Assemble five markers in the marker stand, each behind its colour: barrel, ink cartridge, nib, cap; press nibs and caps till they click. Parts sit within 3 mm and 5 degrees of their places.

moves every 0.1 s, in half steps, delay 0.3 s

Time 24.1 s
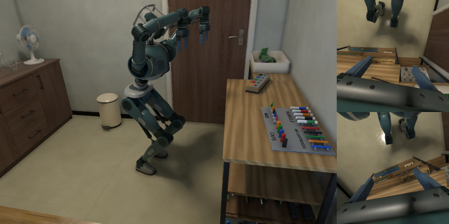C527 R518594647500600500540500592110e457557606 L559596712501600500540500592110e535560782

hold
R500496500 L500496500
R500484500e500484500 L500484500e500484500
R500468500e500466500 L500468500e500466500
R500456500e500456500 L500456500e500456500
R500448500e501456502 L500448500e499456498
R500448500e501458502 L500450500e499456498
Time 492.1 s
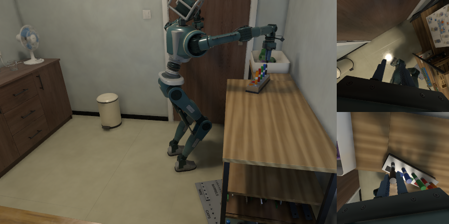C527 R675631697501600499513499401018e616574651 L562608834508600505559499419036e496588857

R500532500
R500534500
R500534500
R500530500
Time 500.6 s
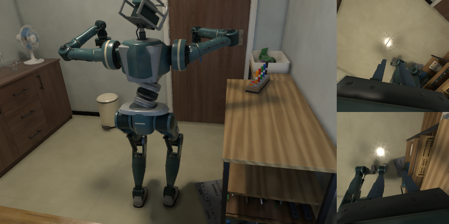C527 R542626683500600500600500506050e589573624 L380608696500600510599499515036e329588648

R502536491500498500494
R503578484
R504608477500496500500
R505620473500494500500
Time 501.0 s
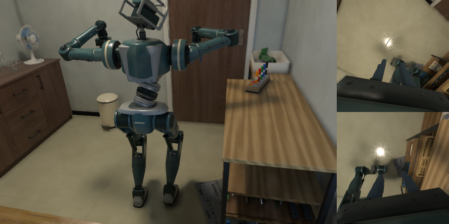C527 R542626683500600500600500506050e589573624 L380608697500600510599499515036e329588648

R505628470500494500500e509538487
R505628470502494501500e504534493
R504628471502494501500e502534501 Le500500500
R504624471500494500500
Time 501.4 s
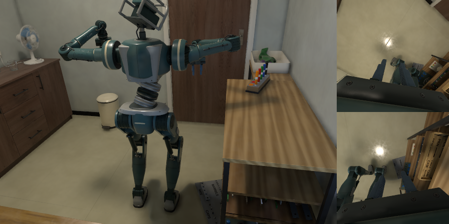C527 R543650678500600499599500510044e591581622 L380608697500600510599499515036e329588648

R504606477
R503582481500498500500e498538506
R502544489
R501514496
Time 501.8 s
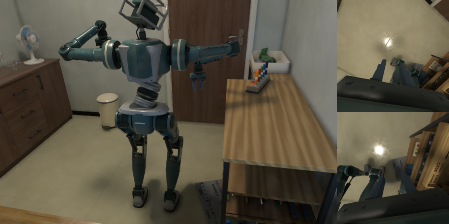C527 R544680671500600499599500515044e591591623 L380608697500600510599499515036e329588648

R502500501
hold
hold
hold
Re501510493
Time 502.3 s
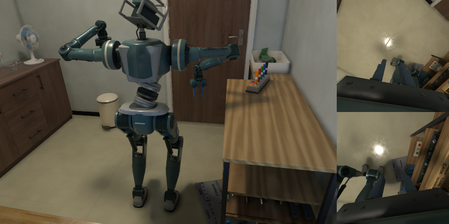C527 R545686669500600499599500515044e591594623 L380608697500600510599499515036e329589648

Re502522486
Re502532480
Re502530480
Re499530483
Re500532479
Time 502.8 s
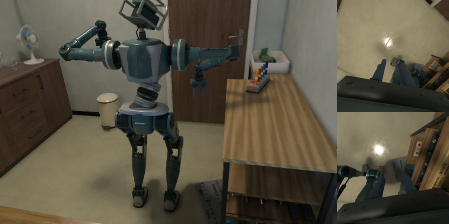C527 R545686669500600499599500515044e591596622 L380608697500600510599499515036e329589648

Re497532482
Re496532483
Re496530483
Re495530485
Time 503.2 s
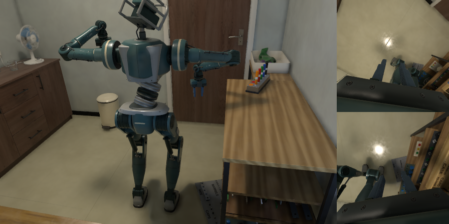C527 R545686669500600499599501515044e591603617 L380608697500600510599499515036e329588648

Re495530485
R500500500500498500500e493532483
Re491532486
Re489534485
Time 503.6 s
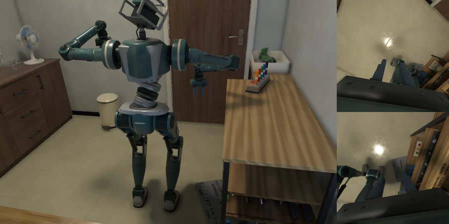C527 R545686669500600499599500515044e591610614 L380608697500600510599499515036e329588648

Re487538481
Re485542481
Re482544481
Re479548481
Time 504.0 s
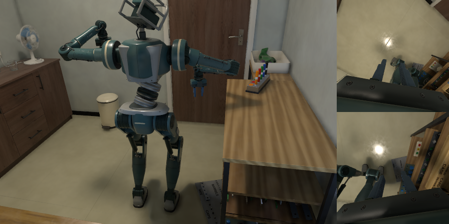C527 R545686669500600499599501516044e589617610 L380608697500600510599499515036e329588648

Re475552480
Re469554481
Re463558481
Re456560483
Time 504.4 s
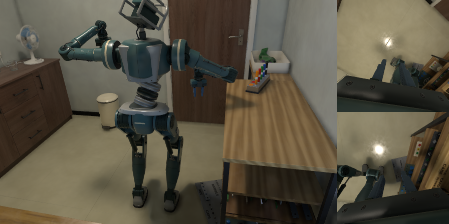C527 R545686669499600499599501516044e583629605 L380608697500600510599499515036e329589648

Re449562485
Re445562486
R498502499e451550492
Re473526495
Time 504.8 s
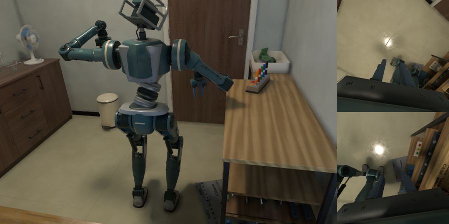C527 R545686669499600499599501516044e577638602 L380608697500600510599499515036e329589648

R500500500
hold
hold
R503530481e517482475
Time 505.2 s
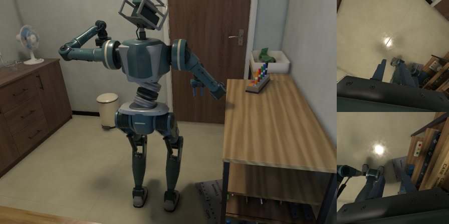C527 R544686669500600499599501516044e568648600 L380608697500600510599499515036e329588648

R506562460e522472448
R506588442
R507600434
R507608429501500498500
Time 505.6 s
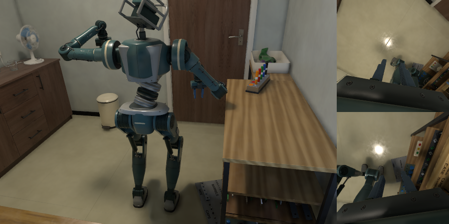C527 R545690667500600499599500516044e569647599 L380608697500600510599499515036e329588648

R508608427
R508608427
R508606427
R508602424
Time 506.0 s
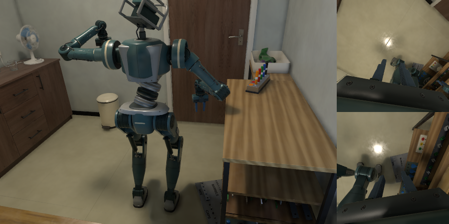C527 R546712652500600500599500516044e569643584 L380608697500600510599499515036e329588648

R508600419e472504459
R509596414
R507594413
R508590409
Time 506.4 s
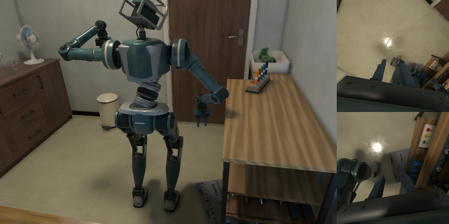C527 R548738634500600500599500516044e564643572 L380608697500600510599499515036e329588648

R507586405e463512473
R505584403e459516477
R505580406e465518491
R506568420
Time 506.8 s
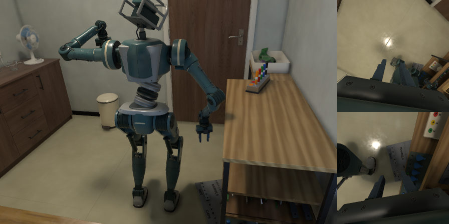C527 R550755616500600500599500516044e559644568 L380608697500600510599499515036e329588648

R505550440
R504526469
R501508490
hold
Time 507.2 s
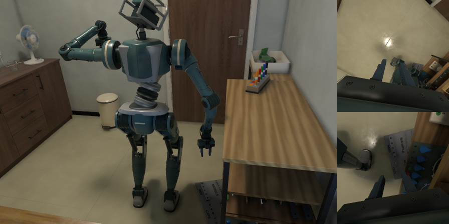C527 R551772596500600500599500516044e551648566 L380608697500600510599499515036e329589648

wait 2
R500504500 L500504500
R500510500e500510500 L500510500e500510500
R499518502e501518498 L500518500e500520500
R502526501e501526498 L500526500e500530503
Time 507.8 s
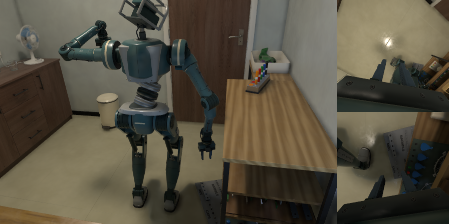C527 R551773595500600500599500516044e550649566 L380608697500600510599499515036e329589648

R500532500e501532498 L500534500e500536500
R500540500e500540500 L500542500e500540500
R500546500e497544503 L500546500e498540496
R500552500e495548509 L500550500e497538492
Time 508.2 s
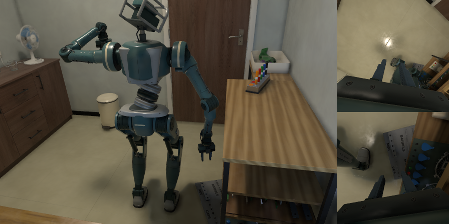C527 R551778595500600500599500516044e550655566 L380613697500600510599499515036e329594648

R500548500e498544506 L500546500e500538494
R500544500e499542502 L500544500e500540497
R500540500e501540498 L500542500e500542500
R500540500e501540498 L500540500e500542500
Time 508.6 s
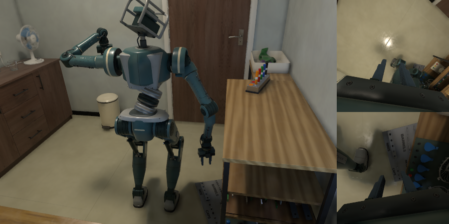C527 R551787595500600500599500516044e550662567 L380622697500600510599499515036e329600647

R501542498e500540500 L500540500e500542500
R501540498e500540497 L500540500e502542501
R500540500e500540497 L500542500e500542500
R500540500e501540498 L500540500e500542500
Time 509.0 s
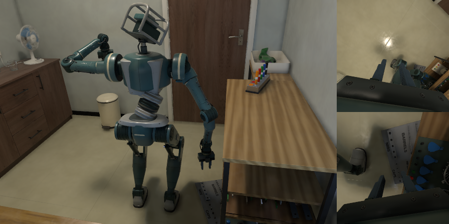C527 R551797595500600500599500516044e550674568 L380632697500600510599499515036e329612647

R500542500e500542500 L500542500e500542500
R500540500e501540498 L500540500e500542500
R500540500e501540498 L500540500e502542501
R500542500e500542500 L500542500e500542500
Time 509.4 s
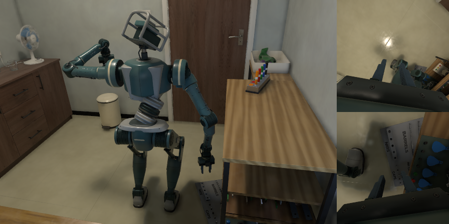C527 R551805595500600500599500516044e550680568 L380640697500600510599499515036e329618647

R500542500e500542500 L500542500e500542500
R500544500e500542500 L500544500e500542500
R500542500e501542498 L500540500e500542500
R500542500e500542500 L500542500e500542500
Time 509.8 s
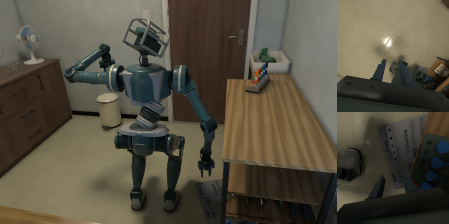C527 R551814595500600500599500516044e550689568 L380649697500600510599499515036e329627647

R500540500e500540497 L500540500e500542500
R500542500e500542500 L500542500e500542500
R500542500e500542500 L500542500e500542500
R500540500e501540498 L500540500e500542500
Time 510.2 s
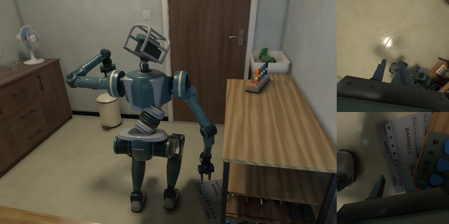C527 R551823595500600500599500516044e550699568 L380658697500600510599499515036e329637647

R500540500e500540497 L500540500e500542500
R500542500e500542500 L500542500e500542500
R500542500e501542498 L500542500e500542500
R500542500e500542500 L500542500e500542500
